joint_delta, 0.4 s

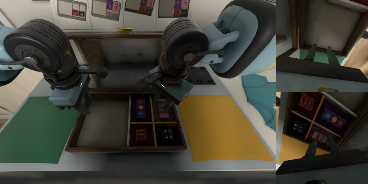R joints 139 29 -95 119 -77 86 -44, 415 -83 88, 0 0 -100, 75 67 0, 36. L joints 143 46 -97 128 -76 87 -9, 402 173 90, 0 1 -100, -100 -1 0, 36. Torso joints 297. Base. Head 0 52. Camera 223 0 391, 62 0 -78, 0 -100 0

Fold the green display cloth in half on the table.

R525485480504515475809500 B500500500 E500500
